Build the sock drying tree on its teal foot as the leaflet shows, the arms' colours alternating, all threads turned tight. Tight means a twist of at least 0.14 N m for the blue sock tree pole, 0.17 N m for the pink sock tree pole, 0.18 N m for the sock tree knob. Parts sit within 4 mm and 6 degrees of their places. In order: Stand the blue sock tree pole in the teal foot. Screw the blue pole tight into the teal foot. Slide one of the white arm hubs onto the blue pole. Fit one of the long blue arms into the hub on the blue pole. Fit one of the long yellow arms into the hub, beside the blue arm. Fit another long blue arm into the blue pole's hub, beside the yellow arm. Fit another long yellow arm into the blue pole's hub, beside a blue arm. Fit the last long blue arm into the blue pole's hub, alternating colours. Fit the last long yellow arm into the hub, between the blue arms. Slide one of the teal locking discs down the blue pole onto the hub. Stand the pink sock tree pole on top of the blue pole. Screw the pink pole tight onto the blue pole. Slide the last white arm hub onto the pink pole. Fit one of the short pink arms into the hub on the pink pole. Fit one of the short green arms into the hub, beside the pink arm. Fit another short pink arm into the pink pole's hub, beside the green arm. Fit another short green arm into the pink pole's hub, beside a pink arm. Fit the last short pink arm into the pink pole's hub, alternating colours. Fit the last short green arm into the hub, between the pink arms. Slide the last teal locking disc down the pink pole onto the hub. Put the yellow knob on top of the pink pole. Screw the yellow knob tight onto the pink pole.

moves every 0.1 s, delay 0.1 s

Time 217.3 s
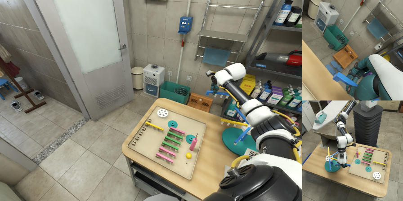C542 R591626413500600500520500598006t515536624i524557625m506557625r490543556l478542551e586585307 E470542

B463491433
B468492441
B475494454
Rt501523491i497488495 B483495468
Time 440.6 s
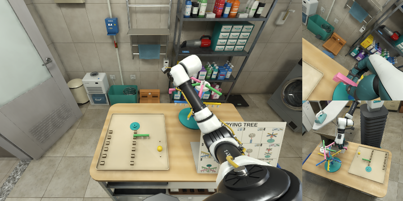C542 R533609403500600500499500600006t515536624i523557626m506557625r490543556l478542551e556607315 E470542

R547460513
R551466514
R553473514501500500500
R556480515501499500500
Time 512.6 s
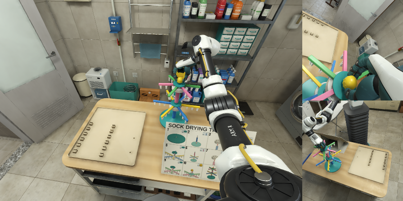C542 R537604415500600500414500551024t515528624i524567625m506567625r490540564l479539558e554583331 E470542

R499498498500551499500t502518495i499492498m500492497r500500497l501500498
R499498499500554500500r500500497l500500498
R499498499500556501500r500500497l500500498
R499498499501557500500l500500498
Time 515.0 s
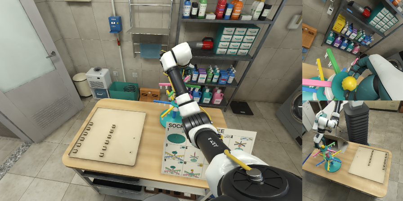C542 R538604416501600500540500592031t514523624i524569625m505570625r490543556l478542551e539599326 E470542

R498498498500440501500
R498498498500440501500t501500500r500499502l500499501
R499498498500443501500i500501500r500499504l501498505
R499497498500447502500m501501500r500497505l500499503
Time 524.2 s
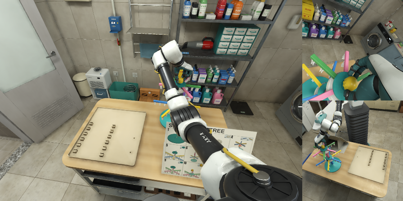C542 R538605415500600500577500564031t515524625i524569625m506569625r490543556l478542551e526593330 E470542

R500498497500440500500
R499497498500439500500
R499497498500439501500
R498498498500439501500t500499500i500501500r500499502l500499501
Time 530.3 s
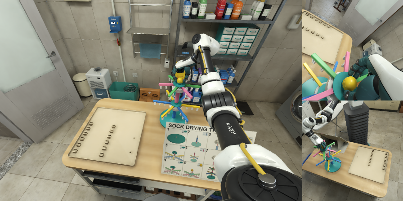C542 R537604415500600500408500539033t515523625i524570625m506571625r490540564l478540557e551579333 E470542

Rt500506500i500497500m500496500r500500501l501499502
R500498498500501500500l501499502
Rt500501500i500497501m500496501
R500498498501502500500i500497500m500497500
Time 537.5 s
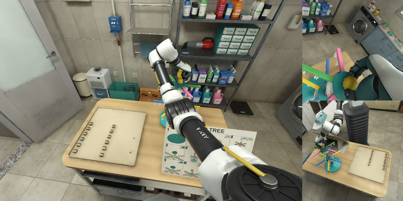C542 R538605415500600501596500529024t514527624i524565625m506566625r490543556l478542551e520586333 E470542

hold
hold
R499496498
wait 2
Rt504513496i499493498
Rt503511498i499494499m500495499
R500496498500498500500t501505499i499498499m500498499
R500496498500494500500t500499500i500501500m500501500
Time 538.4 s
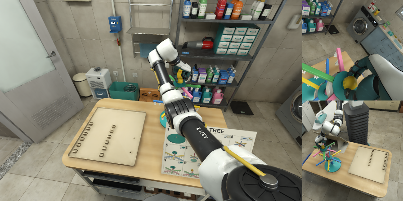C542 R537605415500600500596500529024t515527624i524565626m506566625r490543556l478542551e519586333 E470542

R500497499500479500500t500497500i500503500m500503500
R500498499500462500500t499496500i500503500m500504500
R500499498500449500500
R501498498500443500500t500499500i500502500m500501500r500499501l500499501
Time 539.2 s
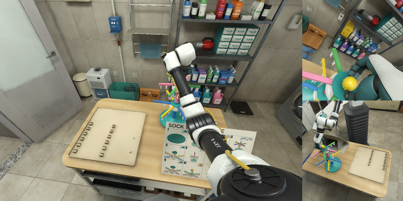C542 R538604416501600500525500597033t514523624i524570626m506571625r490542559l478540553e543599325 E470542

R499498498500441501500r500500502l500500502
R499498498500443501500
R499498499500447502500r500500502l500500502
R500498499499452502500r499500502l500500502
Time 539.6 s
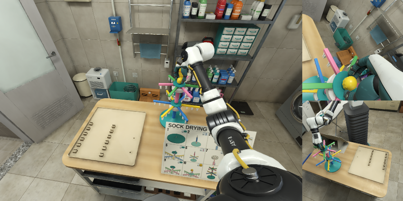C542 R537605415502600500449501586033t514523624i524570626m506571625r490541562l478540557e558592325 E470542

R500498499499455501500
R499498498500466501500r500500502l500500501
hold
R499498497500495500500r500499501l501499501
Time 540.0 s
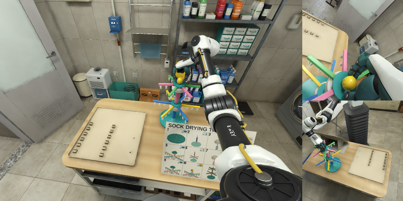C542 R537605416500600500410500543033t514523624i524570626m506571625r490541565l478540559e552580332 E470542

Rr500499501
hold
hold
Rt501506500i500494500m500495500
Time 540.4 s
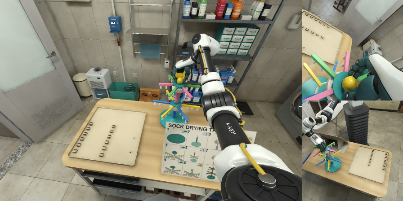C542 R537604416500600500408500539033t514523624i524570626m506571625r490540566l479539560e551579333 E470542

R500498497
R500498497501502500500t501500500m500495500
R500498497501504500500t501507498i499498499m500499499r500500499l500500499
R500498498500511500500t501514496i499495498m500496497r500500497l500500498
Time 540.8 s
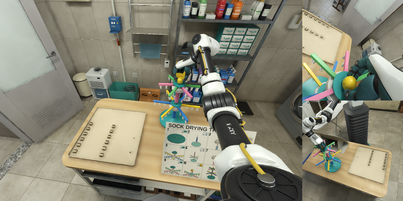C542 R537604415500600500409500541027t515524625i524566626m506566626r490540566l479539560e552579333 E470542

R500498498500519500500t502519495i499493498m500494497l501500497
R500497498500533500500t502519495i499491497m500492497r500500497
R499497498500544500500t503521494i498490497m499491497r500500497l501501497
R499498498500551500500r500500497
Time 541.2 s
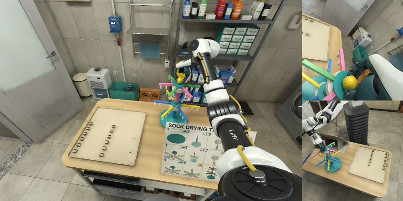C542 R537605415500600500432500573023t514527624i524565625m506566625r490540562l479539556e558589327 E470542

R499498498501554500500t503519494r500500497l500500498
R499498499501556500500t503518494m500492497r500500497l500500498
R499498499500557500500
R499498499500557500500
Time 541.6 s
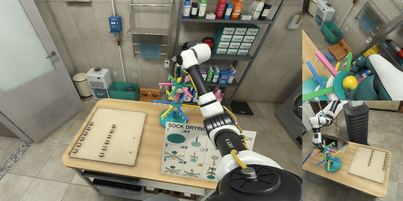C542 R537605415500600500488499599023t514527624i524565625m506566625r490540559l479539553e556596323 E470542

R499498499500557499500t502518495i499491497r500501498l500501498
R499498499499558499500
R499498499499557499500
R499498498499555499500t503519495r499502499l500501499
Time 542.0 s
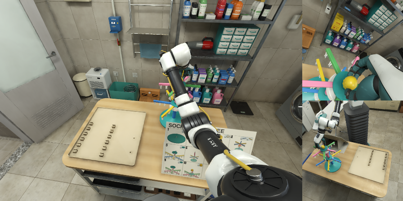C542 R538605416499600500560500580023t514527624i524565625m506566625r490541557l479540551e536599326 E470542

R500498498499553499500
R500497498499540499500
R499497498500521499500
hold
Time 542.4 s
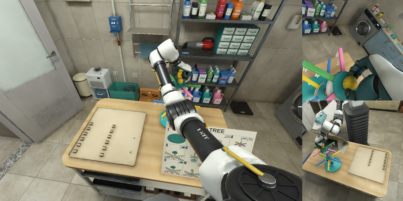C542 R538605415500600500595500531023t513527624i524565625m506566625r490542556l478541551e521588332 E470542

R500497497
Rt504518495i498492498r500501500
hold
Rt503513497i499494499m500495499
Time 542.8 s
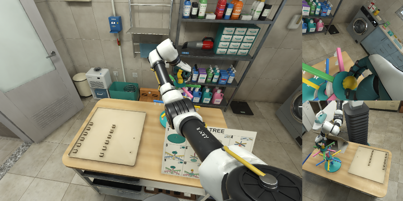C542 R538605415500600500596500529024t514527624i524565625m506566625r490543556l478541551e520587333 E470542

R500498498500497500500t500504499i500498499m500498499r500499500
R500498498500490500500t499499500i500501500m500501500
R500498499500474500500t499497500i500503500m500503500
R500498499500457500500
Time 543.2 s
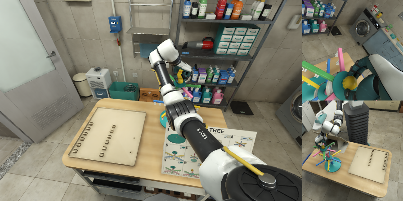C542 R538605415500600500593500537027t514525624i524567625m506567625r490542556l478541551e521588332 E470542

R500498498500446500500
R500498497500441500500
R500498498500441500500
R499498498500440501500r500500501l500500501
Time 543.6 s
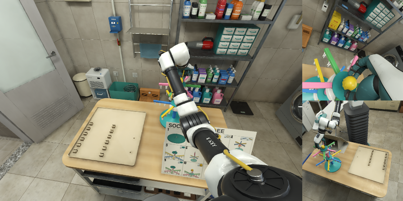C542 R538605415501600500547500588030t514524624i524569625m506569625r490542556l478541551e534598327 E470542

R499498499500440501500
R499498498500439501500t501499500r500499504l501498502
R499498498500441501500i500501500m500501500r500499504l501497503
R499497498500444502500l501499505
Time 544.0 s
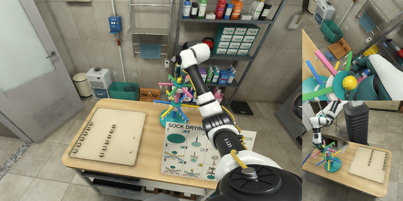C542 R537605415502600500469501595031t514523624i524569625m506569625r490541559l479540552e554596324 E470542

R499497499500449502500i500501500r500500502l500500504
R499497499500453502500r500500502l500500502
R499498499500457501500r500500502l500500502
R498497498500470501500r500500502
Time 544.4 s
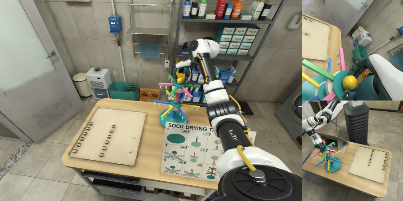C542 R537605415500600500417500556032t514523624i524570625m506570625r490541562l478539557e556586329 E470542

Rr500500502l500500502
Rr500500502
hold
Rr500499501
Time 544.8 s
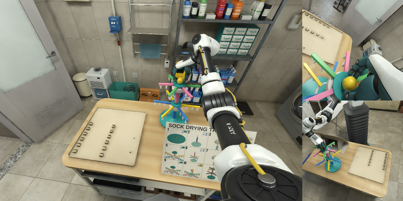C542 R537605415500600500408500539033t514523624i524570625m506570625r490541565l478539559e552579333 E470542

Rr500499501
hold
R499499498
hold
R500499498
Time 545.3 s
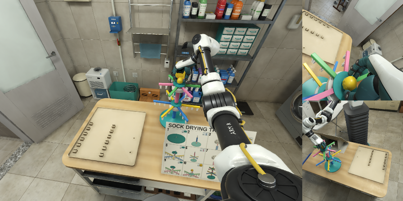C542 R537605415500600500408500539032t514523624i524570625m506570625r490540566l478539559e551579333 E470542

hold
hold
hold
Rt501504500i500495500m500495500
R499498497
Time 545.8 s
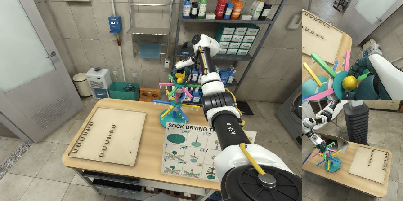C542 R537605415500600500408500539032t514523624i524570625m506570625r490540566l478539559e551579333 E470542

R499498497501501500500t500504500i500495500m500495500
R499498497501504500500t501505499i499498499m500499499
R499498498500511500500t502517496i499493498m500494498r500501498l501501498
R500498498500520500500t503526491i498489496m499490495r500500497
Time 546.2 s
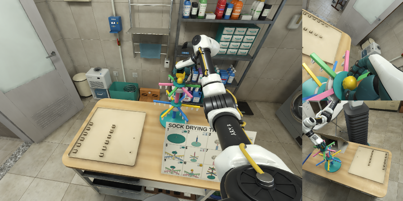C542 R537605415500600500409500542026t515525624i524566625m506566625r490540566l478539559e552580332 E470542

R500498498500533500500t503525492m499489496r500500497l501501497
R500498498500543500500i498488497m499488496r500500497
R499497498500551500500t503523493m500489496r500500497l500500498
R499498498500555500500t503521493i499489497r500500497l500500498
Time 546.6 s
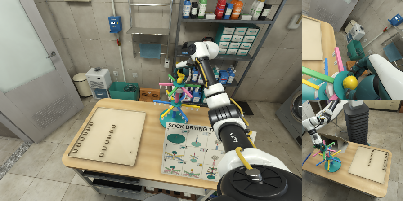C542 R537605415500600500437500578023t515527624i524565625m506565625r490540562l479540556e558589327 E470542

R498498499500557500500t502519494i499490497m500491496r500500497l500500498
R499498499500557500500t502517495i499492497m500492497l500501498
R499497499500557499500t502515496i498493498r500501497l500501498
R499497498500557499500t502514496i498494498m500493497l500501498
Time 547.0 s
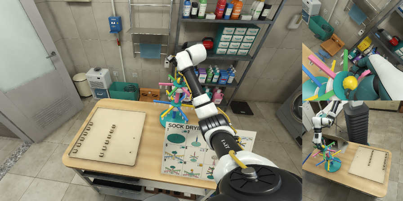C542 R537605415499600500507500600023t514527624i524565625m506566625r490540559l479541553e551598324 E470542

R499497498500557499500m500493498
R499497498499557499500r499501499
R499497498499556499500t503517496i499492498m499492497
R499497498499553499500r500502499
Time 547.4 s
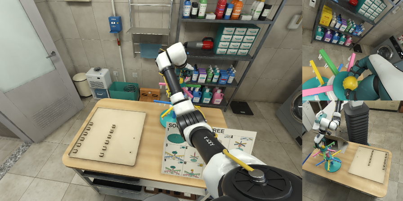C542 R538605415499600500574500568024t514527624i524565625m507566625r490541556l478541551e531597327 E470542

R499497498500540499500
R499497498500521499500t503517495
hold
R500497497499501500500t503515496i499493498m500493497
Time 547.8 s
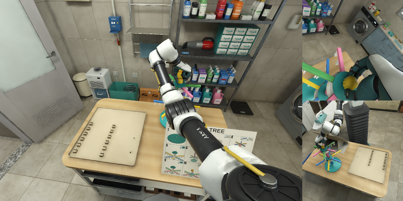C542 R538605415500600501596499529023t514527624i524565625m506566625r490543556l478542551e520587332 E470542

hold
R499497498
hold
Rt502510498i499495499m500495499
R499497498500497500500t500503500i500499500m500498500
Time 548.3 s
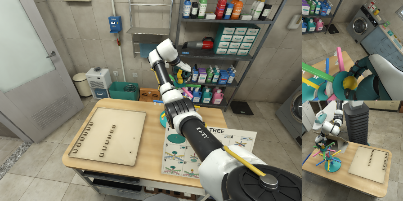C542 R538605415500600500596500529024t515527624i524565625m506566625r490543556l478542551e520586333 E470542

R499497498500490500500t500499500i500501500m500501500
R500498498500473500500t500497500i500503500m500503500
R500498498501457500500m500503499
R501498498501446500500t500498500i500502500
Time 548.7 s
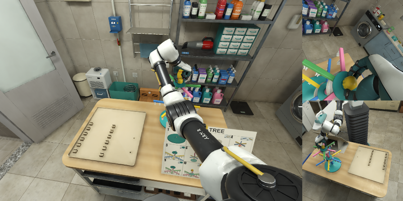C542 R537605415500600500590500543028t515525625i524567626m506568626r490543556l478542551e522590331 E470542

R500498498500442500500i500502500r500499502l500499502
R500498498500441500500r500497503l500499504
R499498499500440501500m500501501r500499505l500499503
R499498499500440501500r500499503l501498503
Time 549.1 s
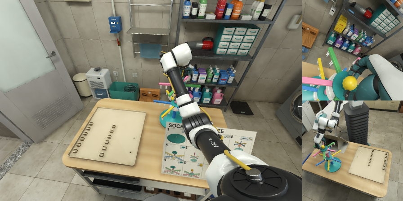C542 R538605415501600500528500596032t515523624i524570626m506570625r490541558l478540554e545600324 E470542

R499498498500441501500r500500502l501498503
R500497498500442501500r500500502l501499503
R500497498500444502500r500500502
R500497499500448502500r500500502l500500502
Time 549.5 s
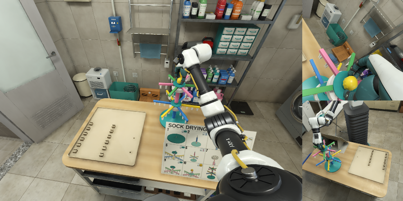C542 R537605415502600500461501592033t515523624i524570626m506571626r490541562l479538557e557594324 E470542

R500498499500453501500r500500502
R499498499500458501500r500500502
R498497498500471501500r500500502l500501501
hold
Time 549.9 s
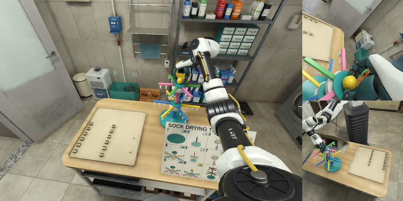C542 R537605415500600500414500550033t515523624i524570626m506571626r490541564l479538559e554583331 E470542

R500498497500496500500
Rt500501500
hold
hold
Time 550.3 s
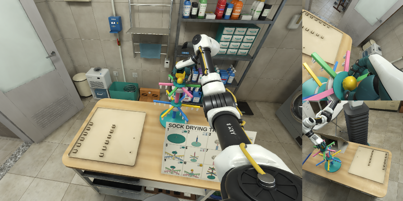C542 R537605415499600500408499539033t515523625i524570626m506571626r490541566l479539560e552579333 E470542

R499498498500501500500t500503500i500497500m500497500
Rt500505500i500494500m500494500
R499498498500502500500t500502500
R499498498500504500500t501507498i499498499m500498498l500500499
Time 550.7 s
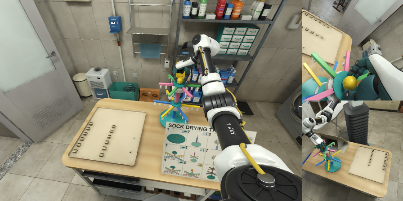C542 R537605415499600500408500540027t515525625i524566626m506567626r490541566l479539560e552579333 E470542

R499498498500511500500t501515496i499496498m500496497r500500497l501500497
R500498498500519500500t502518495i499495498m500495497
R499497498501533499500t502520494i499492498m500492497r500500497l501500497
R499497499501544499500t503523492i498490497m500491496r499500497l500500498
